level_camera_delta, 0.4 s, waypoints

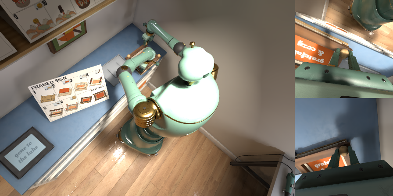R 276 1149 980, 0 100 -1, 73 0 68, 27. L 251 1152 717, 1 100 0, -48 0 -88, 26. Base. Camera 1986, 23 90 37, 97 -24 0

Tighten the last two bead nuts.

R501500501500603499473 L500499498501603500474 B500500500
